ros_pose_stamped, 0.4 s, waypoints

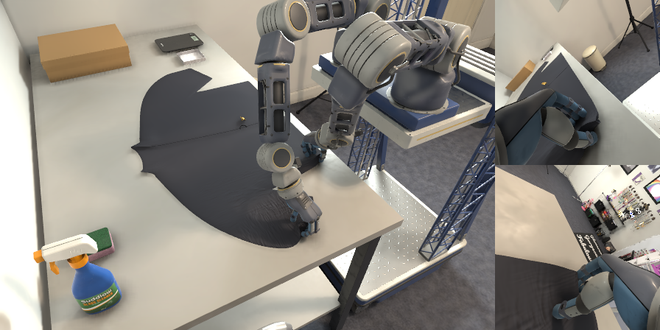R 608 237 13, 0 0 -100, -38 93 0, 35, tips 12 0 105, 18 45 106, 4 48 105, -10 47 102. L 418 6 14, -12 -5 -99, -8 100 -4, 29, tips 12 -11 105, 18 -50 106, 4 -56 105, -10 -51 102. Camera 995 675 743, -33 -66 -67, -89 45 -1
right_pose: {position: {x: 0.6075, y: 0.2374, z: 0.0129}, orientation: {x: -0.191, y: 0.982, z: -0.001, w: 0.001}}
right_gripper: {position: 0.0346}
right_thumb: {thumb_x: 0.0120, thumb_y: -0.0003, thumb_z: 0.1051}
right_index: {index_x: 0.0176, index_y: 0.0454, index_z: 0.1061}
right_middle: {middle_x: 0.0036, middle_y: 0.0485, middle_z: 0.1055}
right_ring: {ring_x: -0.0103, ring_y: 0.0469, ring_z: 0.1024}
left_pose: {position: {x: 0.4177, y: 0.0064, z: 0.0139}, orientation: {x: 0.041, y: -0.997, z: 0.021, w: 0.060}}
left_gripper: {position: 0.0291}
left_thumb: {thumb_x: 0.0120, thumb_y: -0.0112, thumb_z: 0.1045}
left_index: {index_x: 0.0177, index_y: -0.0496, index_z: 0.1057}
left_middle: {middle_x: 0.0037, middle_y: -0.0562, middle_z: 0.1047}
left_ring: {ring_x: -0.0103, ring_y: -0.0506, ring_z: 0.1022}

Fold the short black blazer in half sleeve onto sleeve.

right_pose: {position: {x: 0.6098, y: 0.2305, z: 0.0105}, orientation: {x: -0.185, y: 0.983, z: 0.002, w: 0.002}}
right_gripper: {position: 0.0290}
right_thumb: {thumb_x: 0.0128, thumb_y: -0.0033, thumb_z: 0.1041}
right_index: {index_x: 0.0176, index_y: 0.0384, index_z: 0.1046}
right_middle: {middle_x: 0.0036, middle_y: 0.0394, middle_z: 0.1051}
right_ring: {ring_x: -0.0103, ring_y: 0.0394, ring_z: 0.1025}
left_pose: {position: {x: 0.4177, y: 0.0021, z: 0.0113}, orientation: {x: 0.042, y: -0.997, z: 0.018, w: 0.062}}
left_gripper: {position: 0.0196}
left_thumb: {thumb_x: 0.0125, thumb_y: -0.0133, thumb_z: 0.1044}
left_index: {index_x: 0.0178, index_y: -0.0394, index_z: 0.1045}
left_middle: {middle_x: 0.0038, middle_y: -0.0490, middle_z: 0.1049}
left_ring: {ring_x: -0.0102, ring_y: -0.0430, ring_z: 0.1021}
